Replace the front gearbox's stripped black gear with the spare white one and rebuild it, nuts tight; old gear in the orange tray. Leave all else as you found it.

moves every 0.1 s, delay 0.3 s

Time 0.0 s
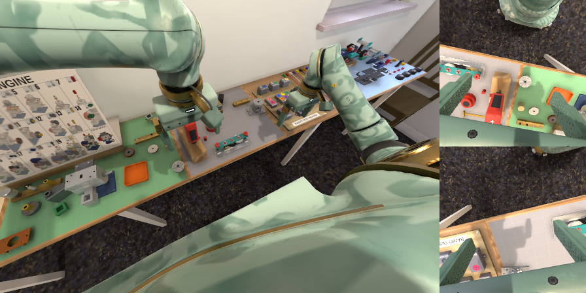C557 R568604351501600500410501457110e604579295 L483573305500600500409500458110e416510277 E475557

hold
B500498500
B500493500
B501487500
L502500500 B502480501
B502473501
R500500500 B503466501
B503461501
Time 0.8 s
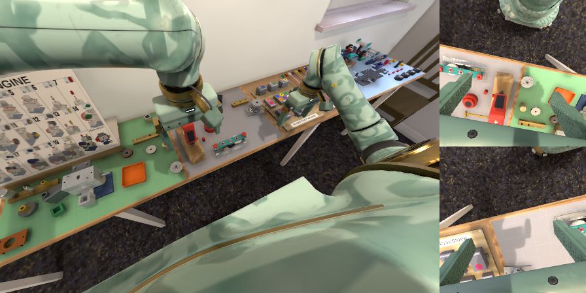C557 R568604351501600500410501457110e604579295 L483573305500600500409500458110e415510277 E475557

R502500500 B503457501
B503453502
B504449502
B504448502
B504446501
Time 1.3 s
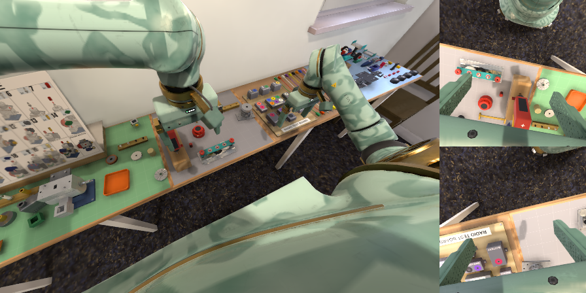C557 R568604351501600500410501457110e602579294 L483573305500600499409500458110e414510276 E475557

B504446501
B504446502
B504447502
B504450501
B504453501
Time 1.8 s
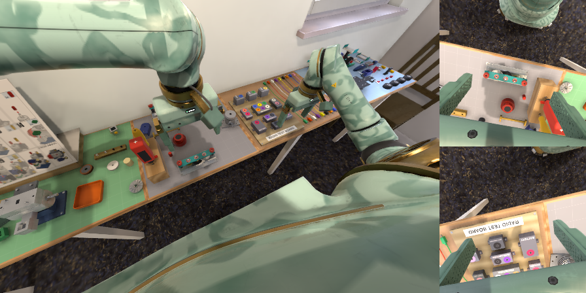C557 R568604351501600500410501457110e602579294 L483573305500600499409500458110e414510276 E475557

B504456502
B503461502
B502467501
B502473500
B502480500
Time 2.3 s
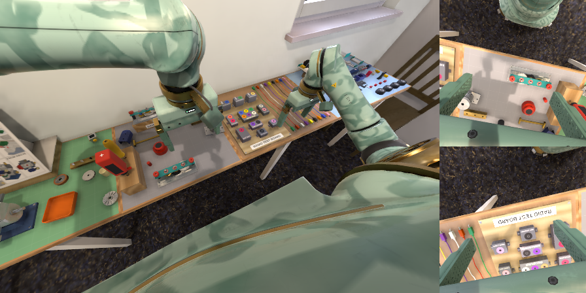C557 R568604351500600500410500457110e604579295 L483573305500600499409500458110e416510277 E475557

B501486500
hold
hold
hold
hold
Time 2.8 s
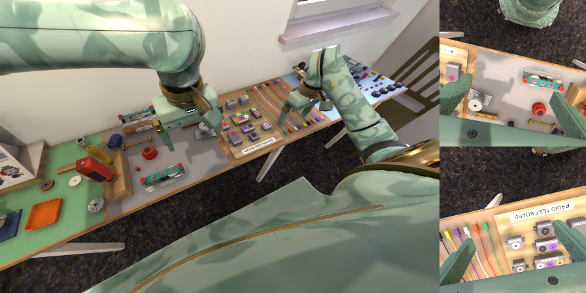C557 R568604350500600500410500457110e603579295 L483573305500600499409500458110e416510277 E475557

hold
hold
hold
hold
E504499
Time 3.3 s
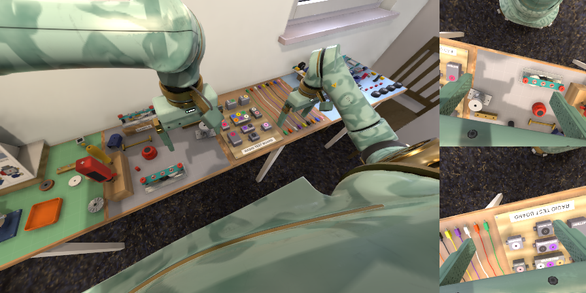C557 R568604350500600500410500457110e604579295 L483573305500600499409500458110e416510277 E475557

E523494
E553486
E588477
E616470
E628467
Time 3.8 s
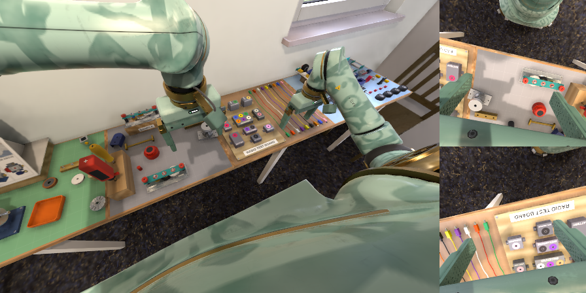C556 R573604347500600500408501461110e607579290 L486573305500600499408500462110e418510280 E477556

E622468
E599474
E564483
hold
hold
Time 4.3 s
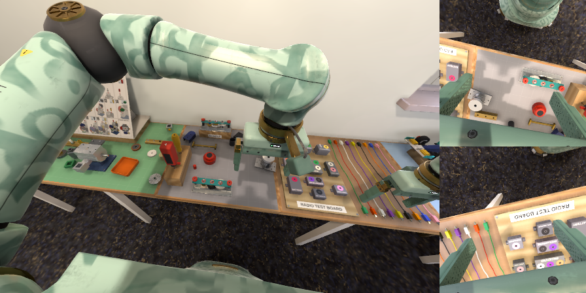C547 R623607285501600500402501518110e620582218 L528576297500600499402500519110e457513314 E511547

hold
hold
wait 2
R489502506500495500460 L493507506500510500460
R477504512500491500460 L485516513500520500460
R463507520500489500460 L476526521500525500460
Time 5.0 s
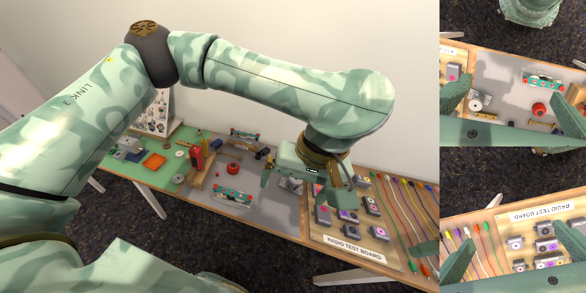C545 R631608263500600500406501534110e617583198 L538577291500600499406500535110e472514319 E520545

R455508525500489500472 L471532526500525500479
R450510528500488500500 L468536528500525500500
R450510528500488501500 L468536528500525500500e461541512
R450510528500489501500 L468536528501525500500e463541507
R448510528500489501500 L467536529501525501500e462540503
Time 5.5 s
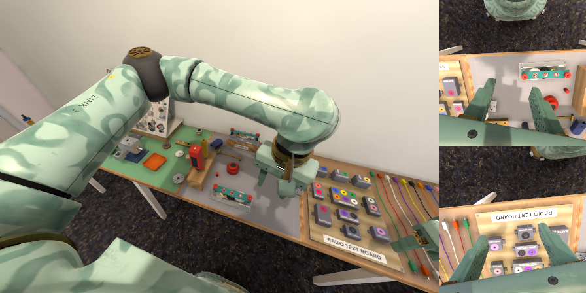C545 R617610270501600500402501520070e615586204 L530586299500600499422500563048e462525325 E520545

R448509528501489501500 L467536529501525501500e463537499
R449509527501488501500 L467536529500524500500e462533496
R450510527501488501500 L468536528500524500500e464531493
R449510528500489501500 L468536528500525500500
R449510528500489501500 L468535528501526500500
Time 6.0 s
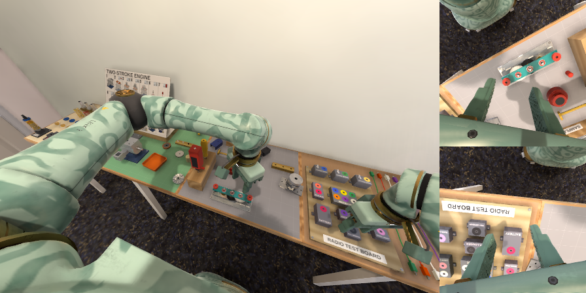C545 R591616284501600499400501499049e610591221 L513606314500600500457500590048e442546328 E520545

R449510528500488501500e470507535 L470532527501525500500
R449510527501488501500e467506533 L477525520501525500500
R449510528501489501500 L484518514501524500500
R450510527501489501500 L492508507501515500500
R450510527500489500500 L497502502
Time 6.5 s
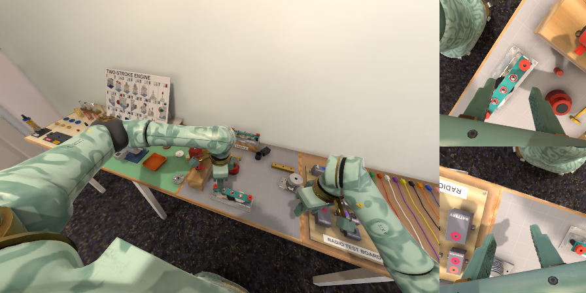C545 R565621299500600499402500478049e597595240 L497624329500600499501501600048e425561323 E520545

R450510527500488500500
R452510525501488501500e455498521 L500500500500500500500
R462508520501489501500
R473505514501490501500 L501499499
R487503507501493501500
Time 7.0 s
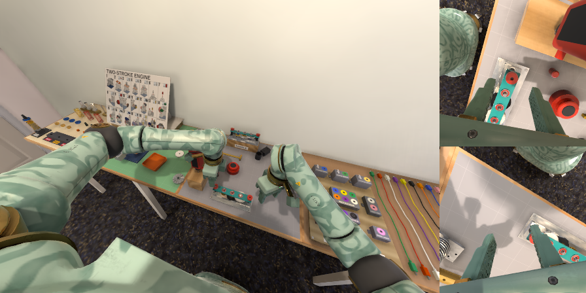C545 R539626313501600499409500458049e575596256 L493629332500600500523500597048e422563321 E520545

hold
hold
hold
hold
R500499499
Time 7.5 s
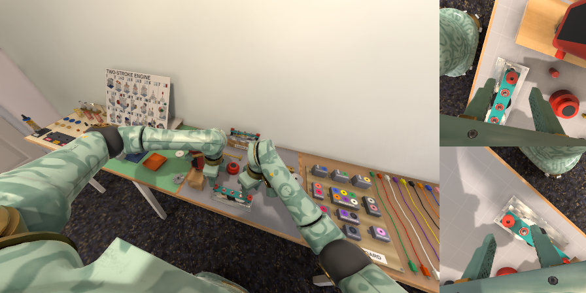C545 R527629320500600500416500446049e564595260 L493629332500600500523500597048e422563321 E520545

hold
R500499500e505503505 L500498499e499502503
R500499500e508506509 Le499505505
R500499500e510508511 Le498507506
Re510508512 Le498507507
R500498500e511509514 Le499508508
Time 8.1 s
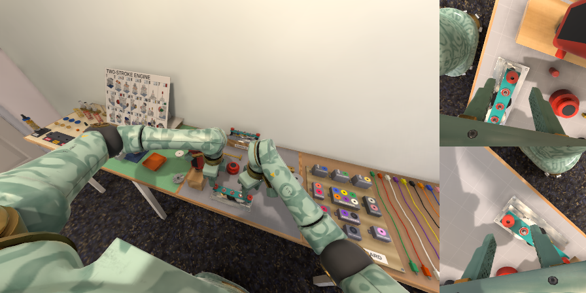C545 R527627319500600500416500446049e564594260 L493627332500600500523500597048e422562322 E520545

Re512509515 Le499509508
Re512508515 Le499509508
Re510507513 L500500500e500508507
Re508506511 L500500500e500507506
R500500500e506504509 L500500500e500506505
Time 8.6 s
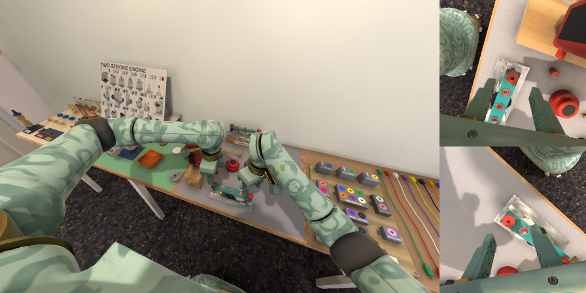C545 R526617316500600500416500446049e569589263 L492617329500600500523500597048e419557322 E520545

Re504503506 Le500504503
hold
hold
hold
hold
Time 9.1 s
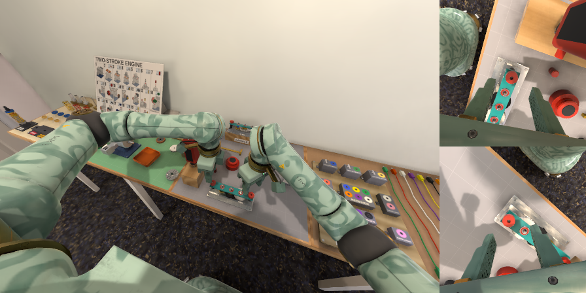C545 R525611314500600500416500446049e572585266 L491611326500600500523500597048e418553322 E520545

hold
R503514500 L502514499
R506528500 L504527498
R505532499 L504530498
R503525500 L502524499500500500500
R500517500 L500516499
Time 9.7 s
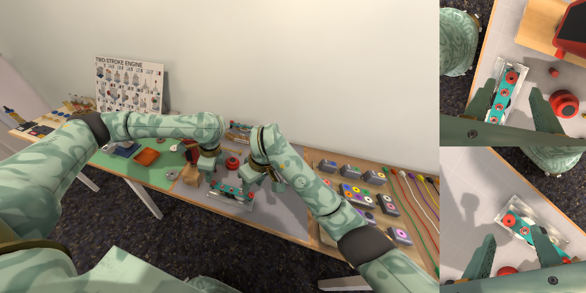C545 R526613314500600500416500446049e571587265 L491613326500600500523500597048e419555322 E520545

R500510499 L499510499
R500504499 L500505500
hold
R500500500
R500500500500500499460 L500499500500500500460
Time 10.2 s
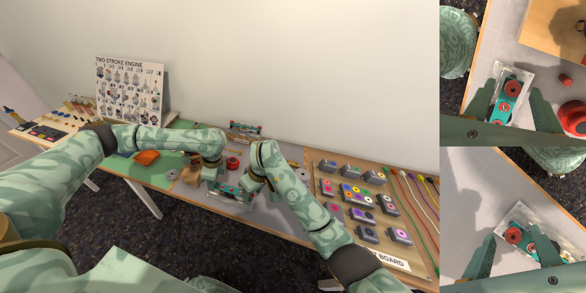C545 R527624314500600500416500446049e567595259 L492624326500600500523500597048e420561320 E520545

R500500499500500500460 L500499499500500500460
R500500499500500500468 L500499499500500500460
R501499500 L500500499500500500478
hold
hold
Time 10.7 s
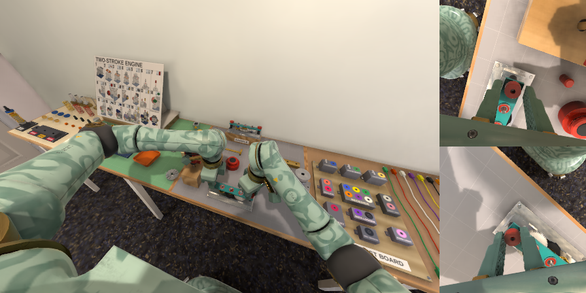C545 R527625314500600500416500446022e567595258 L492625326500600500523500597031e420562320 E520545

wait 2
R501499500501477500500 L500500499500477500500
R500499500501453500500 L500500499500454500500
R500499500501442500500e505496503 L500500499500443500500
R500499500501442500500e501499501 L500500499500441500500
R500499500502442501500e499501499 L500500499500441500500
R500499501502442501500e500501499 L500500499501442500500
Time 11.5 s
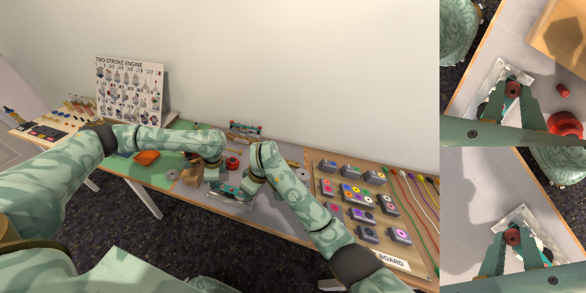C545 R527625314500600500437500422021e569594259 L492625326500600500492500600021e420561321 E520545

R500499501502442501500e500501499 L500500499501442500500
R500499501502441501500e500501500 L500500499500442499500
R500499501502441501500e499502498 L500500499500441499500
R499499501502446501500e499501498 L500500499500446500500
R499499501502466501500 L500500499500465500500
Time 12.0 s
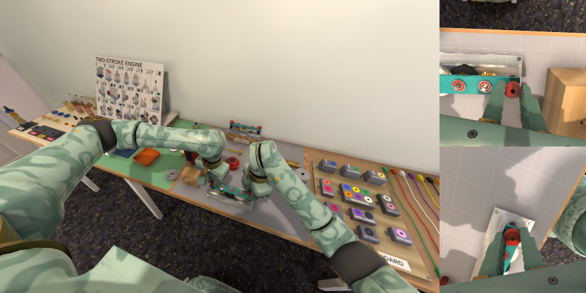C545 R527625314500600499535499406021e569593260 L492625326500600500410500543021e421558322 E520545

R499499501501486501500
hold
hold
R499500501501524501510 L501500499500523500510
R500500501501547500509 L500500499500547500509
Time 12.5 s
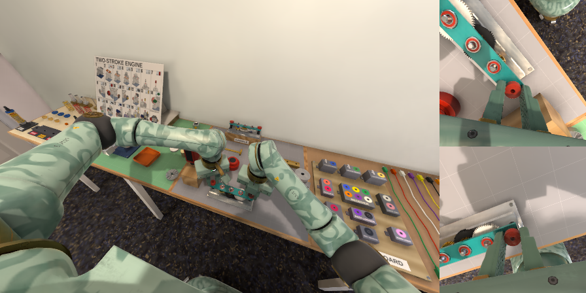C545 R527625314501600499589499454021e569593260 L492625326500600500404500471021e421556322 E520545

R500500500500559500500 L500500499500559500500
R499500499499558500500 L500500500500558500500
R500501499499558500500 L500499500500558501500
R500501499499557499500e489505496 L500500500500558501500
R500500499499558499500e496502499 L500500500500559500500
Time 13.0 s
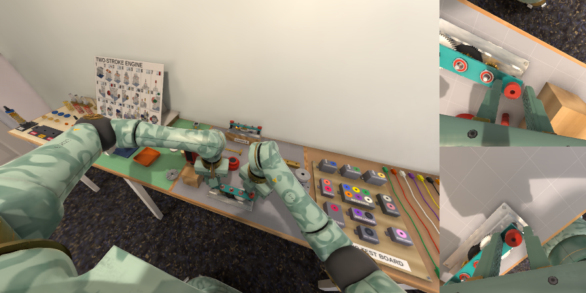C545 R527625314500600500554500416030e565596257 L492625326500600500403500524030e420557322 E520545

R500500500499557499500 L500500500500558500500
R500500500499558499500 L500500500500558501500
R500500499499550499470e503499501 L500500499500550501470
R500499499500511500500 L500500500500511500500
R500499500501469500500e513494505 L500499500500469499500
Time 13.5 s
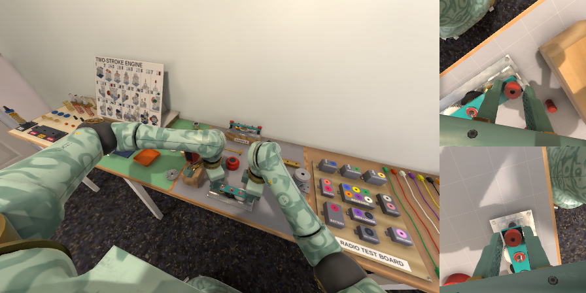C545 R527625314500600500454500411030e560598255 L492625326500600500472500596030e420560321 E520545

R500499500501446500500 L500499500500446500500
R500499500501440501500 L500499500500441500500e500497501
R500499500501440501500 L500499499500441499500
R500499500501441501500 L500499499501442499500
R500499500501441500500e508495504 L500499499501442500500
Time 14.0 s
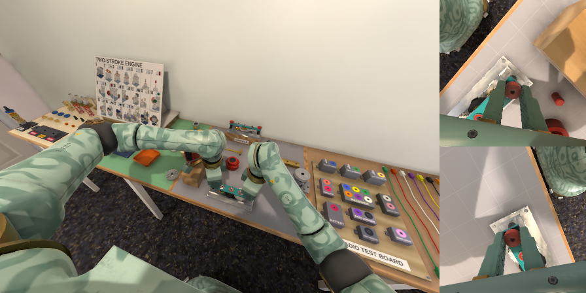C545 R527625314500600500453500412021e564597257 L492625326500600500472500596021e420560321 E520545

R500499500502441501500e502499501 L500499499500442500500
R499499500502441501500e500501499 L500499499500442499500
R499499500502449501510e499501499 L500499499500449499510
R499499500501488500509 L500499499500487500509
R500499500501531500500 L500500500500530500500
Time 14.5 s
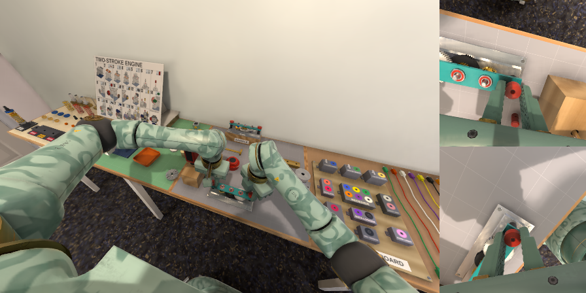C545 R527625314500600499554499416021e569593259 L492625326500600500403500524021e421557322 E520545

R500500499500553500500 L500500500500553500500
R500500499499558500500 L499500500500558500500
R500500500499558499500 L500499500500559500500
R500500500499558499500e490504496 L500500499500559500500
R500500500499558499500e495502498 L500499499500558501500
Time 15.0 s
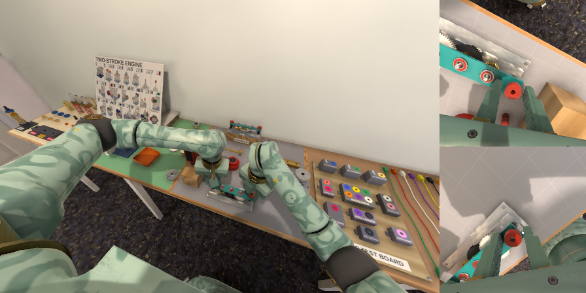C545 R527625314500600500554500416030e565596257 L492625326500600500403500523030e421557322 E520545

R500500500499558499500 L500499500500559501500
R500500499499557499500 L500500500500558500500
R500499499499550499470e503499501 L500500500500551500470
R500499500500512500500 L500500499500512500500
R500499500501469500500e513494505 L500499499500469500500
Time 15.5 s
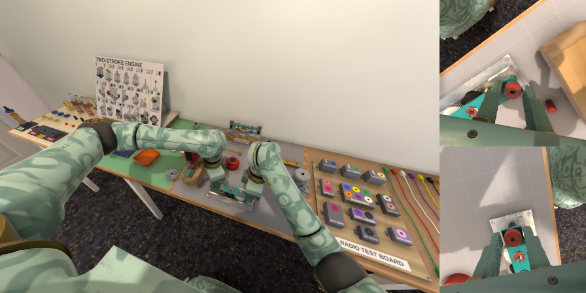C545 R527625314500600500454500411030e560598255 L492625326500600500471500596030e420560321 E520545

R500499500501446501500 L500499500500446500500
R499498500501442501500 L500499500500441500500
R499498500501440500500e517490508 L500499500500440500500
R499498500501442501500 L500499500501442500500
R499498500501442501500e507495503 L500499500501442500500
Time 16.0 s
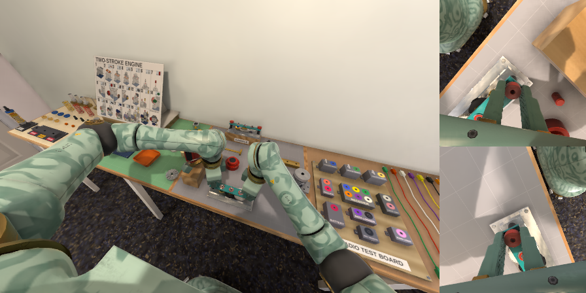C545 R527625314500600500454500411022e564597257 L492625326500600500473500596021e420560321 E520545

R499498500502442501500e501500500 L500499500501441500500e500497501
R499498500502442501500e499502498 L500499500501442500500
R499498500502450501510e499501499 L500499500501450500510
R499498500501489501509 L500499500501489500509
R500500500500531500500 L500500499500531500500
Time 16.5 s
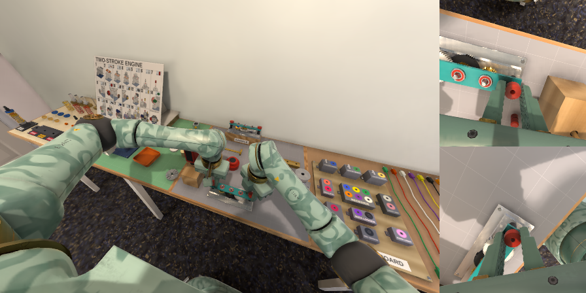C545 R527625314501600499555499416022e569593259 L492625326500600499403500522021e420557322 E520545

R500501499500554500500 L500500499500554500500
R500500499500559499500 L500500500500558500500
R501500499499558499500 L500500500500558500500
R500500500499557499500e490504497 L500500499500558501500
R500500500499558499500e495502498 L500500499500558501500
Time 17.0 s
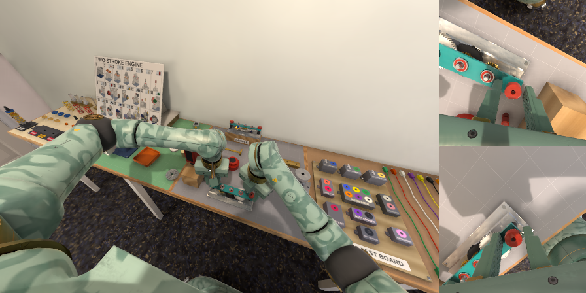C545 R527625314500600500563500422031e565596257 L492625326500600499401500513030e420557322 E520545

R500499500499558499500e498501500 L500499499500558500500
R500500500499558499500 L500499500500558500500
R500500500500550499469 L499500500500551500470
R500499500500511500500e508497502 L500500500500512500500
R500499499501469501500 L500499499500469500500
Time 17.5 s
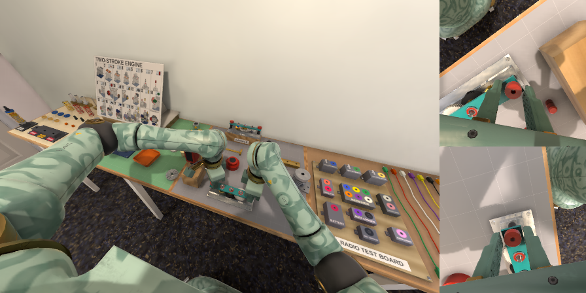C545 R527625314500600500454500411031e560598256 L492625326500600499471501596030e420560321 E520545

R500499499501447501500 L500499500501446500500
R500498499501441500500 L500499500501441500500
R500498500501440500500e518489508 L500499499500442500500
R500498500501440500500 L500499499500442500500
R500498500501440501500e509494504 L500499499500442500500
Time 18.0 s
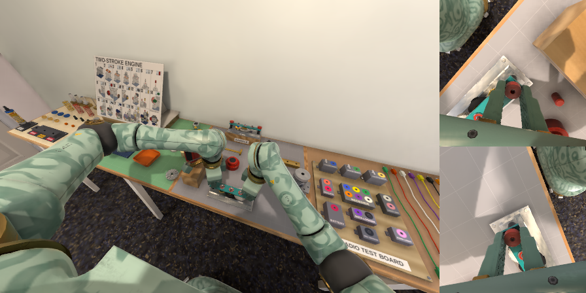C545 R527625314500600500453500411021e563597257 L492625326500600500471500596021e420560321 E520545

R500498500501441501500e501499500 L500499499501442500500
R500498500502441501500e499501499 L500499499501441500500
R500498500502445501500e501500500 L500499499500446500500
R500498500502464501500 L500499499500466500500
L500499499500487500500
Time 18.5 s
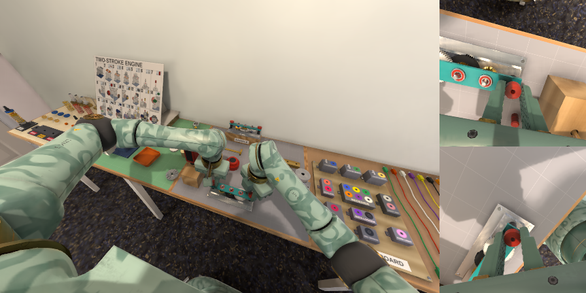C545 R527625313500600499554499416021e569593259 L492625326500600500403500523021e421557322 E520545

hold
hold
R499498501500523500510 L500499499500523500510
R500499501500546500509 L500499499500546500509
R500500499500558500500 L500500500500558500500
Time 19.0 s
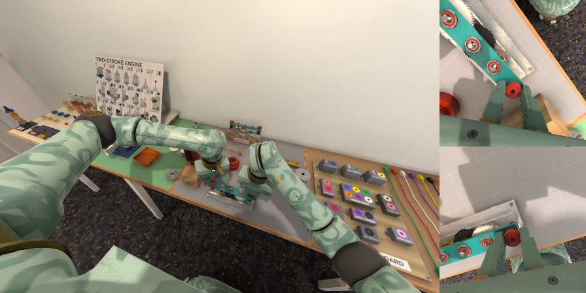C545 R527625313500600500589499454021e570593259 L492625326500600500404500472021e421555322 E520545

R500501499499559499500 L500500500500559500500e499510497
R500500499499559499500 L500500500500559500500
R500500499499558499500e490504496 L499500500500558500500
R500500499499558499500e495502498 L500499500500558501500
R500500500499558499500 L500499499500559501500
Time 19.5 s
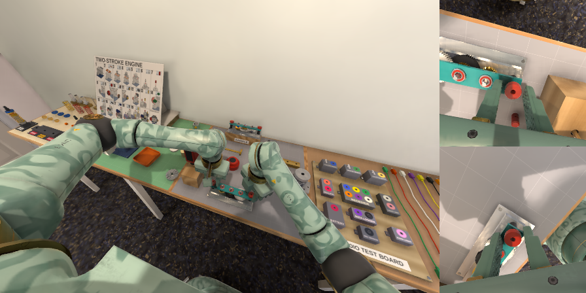C545 R527625314500600500535500406030e563597257 L492625326500600500410500543030e420558322 E520545

R500500500499558499500 L500500499500559501500
R500499500500550499470e503499501 L500500500500551500469
R500499500500512500500 L500499500500512500500
R500499500501470501500 L500499500500470500500
R500499500501447501500e516492506 L500499500500447500500
